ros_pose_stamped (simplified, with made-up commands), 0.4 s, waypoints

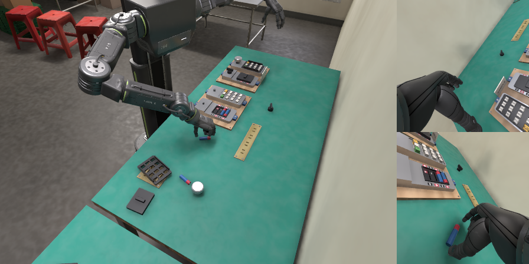R 499 -164 34, 0 0 -100, 60 80 0, 38, tips 12 5 105, 12 75 106, 5 36 62, -8 34 55, -18 33 50. L 328 465 264, 0 0 -100, -100 0 0, 81, tips 13 10 103, 18 -89 104, 3 -90 105, -11 -90 102, -24 -88 86. Base. Camera 985 -664 763, -51 48 -72, 69 73 0
right_pose: {position: {x: 0.4991, y: -0.1638, z: 0.0342}, orientation: {x: 0.315, y: 0.949, z: 0.001, w: 0.002}}
right_gripper: {position: 0.0382}
right_thumb: {thumb_x: 0.0124, thumb_y: 0.0046, thumb_z: 0.1046}
right_index: {index_x: 0.0125, index_y: 0.0747, index_z: 0.1055}
right_middle: {middle_x: 0.0052, middle_y: 0.0362, middle_z: 0.0622}
right_ring: {ring_x: -0.0081, ring_y: 0.0342, ring_z: 0.0554}
right_little: {little_x: -0.0177, little_y: 0.0330, little_z: 0.0498}
left_pose: {position: {x: 0.3276, y: 0.4647, z: 0.2644}, orientation: {x: 0.707, y: -0.707, z: 0.000, w: 0.001}}
left_gripper: {position: 0.0806}
left_thumb: {thumb_x: 0.0127, thumb_y: 0.0104, thumb_z: 0.1033}
left_index: {index_x: 0.0177, index_y: -0.0891, index_z: 0.1042}
left_middle: {middle_x: 0.0034, middle_y: -0.0895, middle_z: 0.1052}
left_ring: {ring_x: -0.0105, ring_y: -0.0901, ring_z: 0.1021}
left_little: {little_x: -0.0237, little_y: -0.0879, little_z: 0.0857}
base: {forward: 0.0000, left: 0.0000, turn_left: 0.000}

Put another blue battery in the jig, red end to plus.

right_pose: {position: {x: 0.4985, y: -0.1629, z: 0.0155}, orientation: {x: 0.314, y: 0.949, z: 0.001, w: 0.002}}
right_gripper: {position: 0.0385}
right_thumb: {thumb_x: 0.0124, thumb_y: 0.0051, thumb_z: 0.1046}
right_index: {index_x: 0.0126, index_y: 0.0742, index_z: 0.1058}
right_middle: {middle_x: 0.0052, middle_y: 0.0362, middle_z: 0.0623}
right_ring: {ring_x: -0.0081, ring_y: 0.0342, ring_z: 0.0555}
right_little: {little_x: -0.0175, little_y: 0.0330, little_z: 0.0499}
left_pose: {position: {x: 0.3277, y: 0.4645, z: 0.2644}, orientation: {x: 0.707, y: -0.707, z: 0.000, w: 0.001}}
base: {forward: 0.0002, left: -0.0001, turn_left: 0.000}
